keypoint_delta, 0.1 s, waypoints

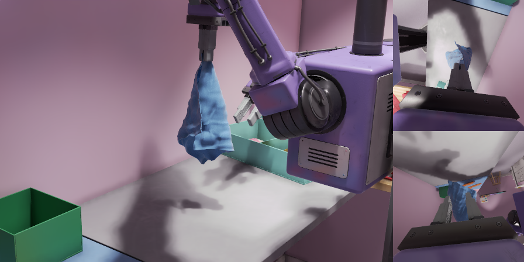R 140 405 1478, -52 58 -63, 77 0 -64, 35. L 27 213 1331, -4 100 -8, -82 1 57, 2. Base. Camera 625, 1 29 96, 100 -2 0

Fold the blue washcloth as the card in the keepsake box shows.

R500500499500499502500499501 L499500499506501499498501504 B500500499
